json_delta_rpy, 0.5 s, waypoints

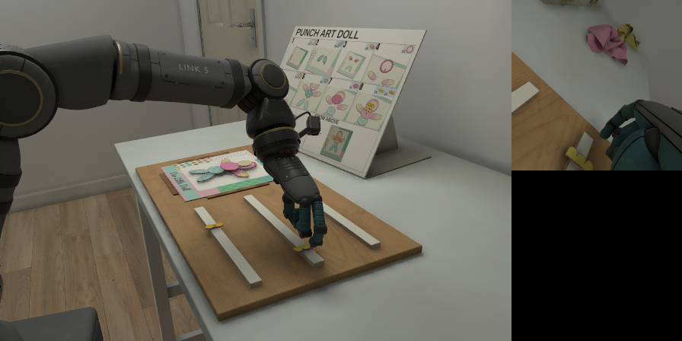R 495 17 819, 0 0 -100, 10 -100 0, 30, tips 13 10 91, 13 68 92, 5 37 62. Camera 334 -497 1129, 18 91 -36, 97 -22 -7

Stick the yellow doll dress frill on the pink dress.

{"arm": {"position": {"x": 0.0, "y": 1.1, "z": 0.4}, "rotation": {"roll": 0.6, "pitch": 0.3, "yaw": 6.0}, "grip": 0.17, "thumb": {"thumb_x": 1.1, "thumb_y": 11.8, "thumb_z": 0.0}, "index": {"index_x": 1.1, "index_y": -11.5, "index_z": 0.0}, "middle": {"middle_x": 0.0, "middle_y": 0.0, "middle_z": 0.1}}}
